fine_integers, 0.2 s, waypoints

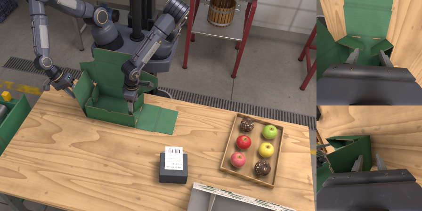R 476 -163 97, 1 58 -81, 0 -81 -58, 38. L 459 124 98, 2 0 -100, 100 0 2, 62. Base. Camera 1366 453 1246, -62 -14 -77, -24 97 2
47589,-16343,9668,-25176,46,-58,3814,45931,12374,9763,22171,22088,246,6185,0,0,0

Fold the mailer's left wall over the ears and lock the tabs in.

47623,-16354,9673,-25088,10,-74,3844,45646,12288,9111,22322,22077,65,6123,13,-19,-4
